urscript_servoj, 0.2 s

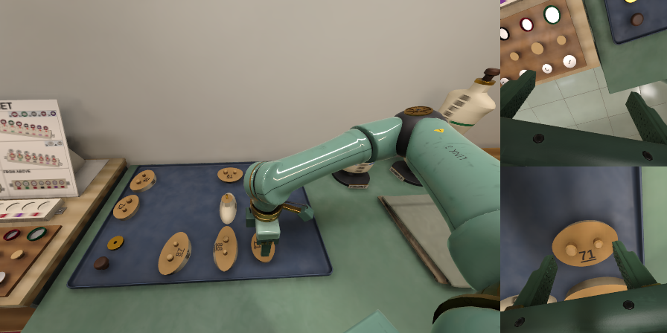R joints 96 44 -105 127 105 -93 44, 375 -160 57, -1 0 -100, -93 36 1, 68. L joints 101 58 -71 88 146 -143 34, 518 387 261, 0 0 -100, -78 -62 0, 110. Torso joints 279. Base. Camera 168 -33 521, 69 -29 -67, -39 -92 0
servoj([1.6831, 0.7622, -1.8404, 2.2230, 1.8328, -1.6162, 0.7653]) # right
rq_move(98) # right
servoj([1.7633, 1.0206, -1.2336, 1.5319, 2.5520, -2.4988, 0.5958]) # left
rq_move(0) # left
set_torso([0.279])
set_base([0.000, 0.000, 0.0000])

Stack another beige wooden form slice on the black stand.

servoj([1.6761, 0.7713, -1.8348, 2.2222, 1.8297, -1.6043, 0.7570]) # right
servoj([1.7626, 1.0205, -1.2330, 1.5313, 2.5517, -2.4983, 0.5949]) # left
